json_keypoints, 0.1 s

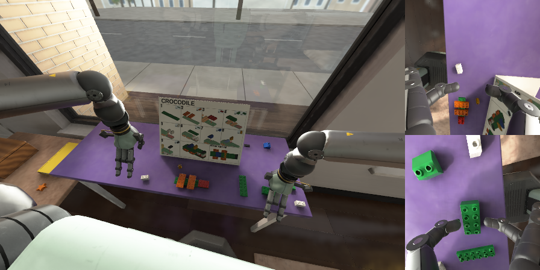R 403 -221 19, -1 0 -100, -100 9 1, 38, tips 0 -29 129, 23 103 129, 0 27 131, -23 103 129. L 395 360 132, 0 1 -100, 100 6 0, 43, tips 0 31 129, 23 -100 132, 0 -30 131, -23 -99 132. Base. Camera 131 18 610, 66 15 -73, 21 -98 0
{"right": {"points": [403.9, -220.5, 138.8, 432.1, -223.2, 18.6, 374.0, -217.9, 19.0], "thumb": [0.0, -28.9, 128.7], "index": [23.0, 103.0, 128.7], "middle": [0.0, 27.2, 130.8], "ring": [-23.0, 102.6, 129.0]}, "left": {"points": [395.2, 359.5, 252.2, 426.1, 362.2, 132.1, 363.2, 358.2, 132.3], "thumb": [0.0, 31.0, 128.6], "index": [23.0, -99.7, 131.8], "middle": [0.0, -29.7, 131.0], "ring": [-23.0, -99.5, 132.0]}, "base": [0.0, 0.0, 0.000]}

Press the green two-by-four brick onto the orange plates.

{"right": {"points": [403.6, -220.3, 127.2, 429.7, -222.6, 7.0, 376.2, -217.8, 7.3], "thumb": [0.0, -25.4, 128.7], "index": [23.0, 102.9, 128.8], "middle": [0.0, 23.7, 130.8]}, "left": {"points": [395.3, 359.4, 252.2, 426.4, 362.2, 132.0, 363.1, 358.1, 132.3], "thumb": [0.0, 31.3, 128.7], "index": [23.0, -103.2, 128.4], "middle": [0.0, -29.8, 130.9], "ring": [-23.0, -103.3, 128.1]}, "base": [0.0, -0.2, 0.000]}
